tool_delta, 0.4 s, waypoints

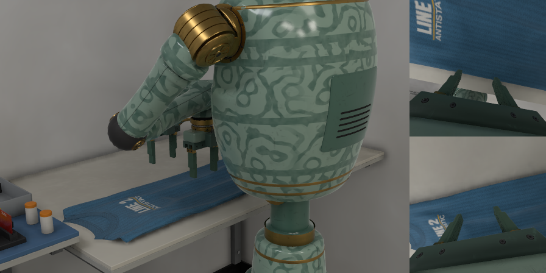R -138 511 1631, 1 100 1, 72 -1 69, 70. L -13 511 1496, 0 100 0, 72 1 70, 70. Base. Camera 614, -1 27 96, 100 2 0

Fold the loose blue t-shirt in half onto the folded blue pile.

R500498585501500499500 L503498584499499501500 B500500500
